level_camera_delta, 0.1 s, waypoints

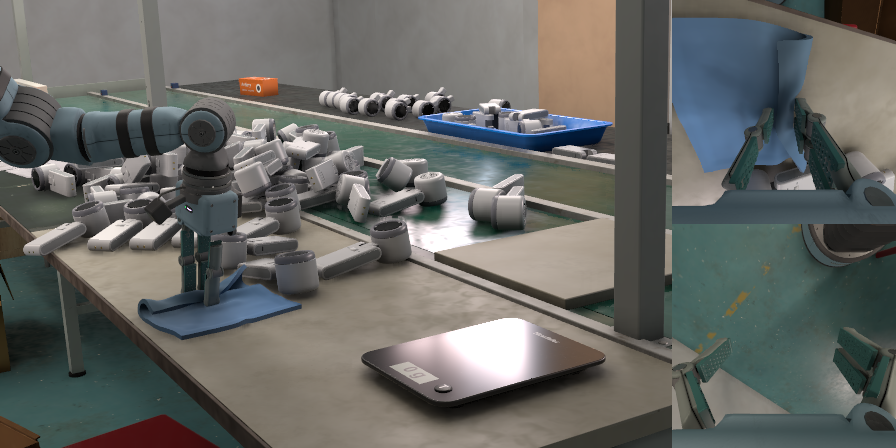R -345 298 507, 0 100 0, 29 0 96, 120. L -203 387 1320, -13 98 17, -59 -21 78, 27. Camera 1163, -1 23 97, 100 6 0

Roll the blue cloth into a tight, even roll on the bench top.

R500501500500500500501 L501499497507500505501
